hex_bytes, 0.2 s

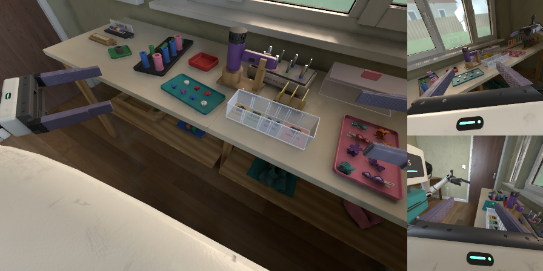R 282 213 201, -90 7 43, 43 3 90, 128. L -238 245 335, 88 7 48, 47 6 -88, 128. Base. Head 25 52. Camera 425, 0 78 62, 100 0 0

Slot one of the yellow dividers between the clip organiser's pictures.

7FC7FA7EE8008008000007FB7FE80F80080080000081A8007F6800800
